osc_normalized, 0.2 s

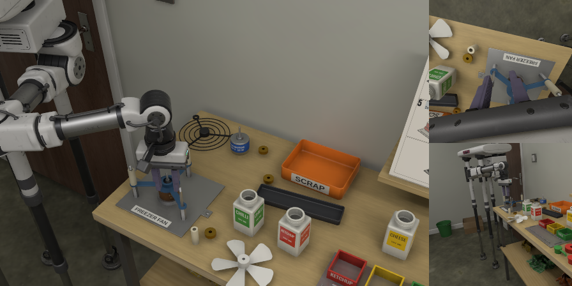R 596 -295 146, 1 -1 -100, -100 -3 -1, 32. Base. Camera 883 -1124 998, -15 75 -64, 99 16 -5

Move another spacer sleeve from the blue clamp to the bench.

[-0.235, 0.165, 0.043, -0.007, 0.002, -0.205, 0.42, 0.000, 0.000, 0.000]
